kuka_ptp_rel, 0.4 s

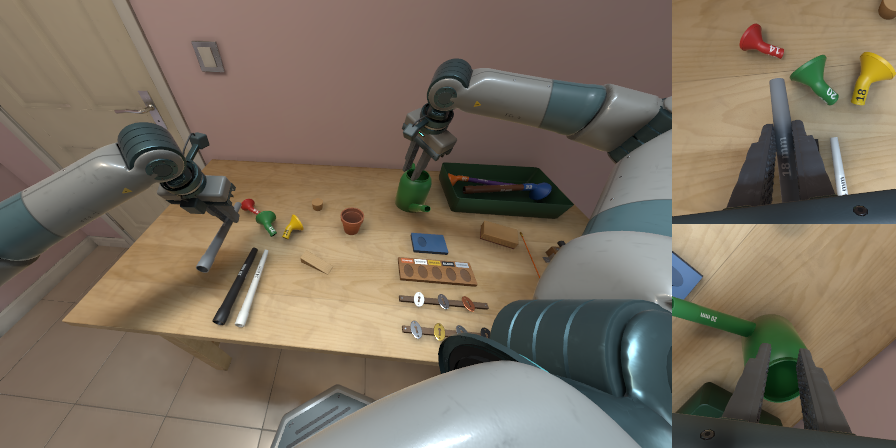R joints 118 75 -109 116 -97 88 -55, 551 -493 175, 27 -15 -95, 96 11 26, 28. L joints 80 26 -71 111 -112 93 51, 631 31 135, 35 -19 -92, -48 -88 0, 18. Torso joints 621. Base. Head -26 46. Camera 128 -37 548, 63 -30 -72, -44 -90 0

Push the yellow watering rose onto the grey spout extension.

R: PTP_REL {A1 -1.92, A2 -9.14, A3 1.05, A4 4.92, A5 1.84, A6 -5.35, A7 2.26}
R: GRIP(31.2)
L: GRIP(0.0)
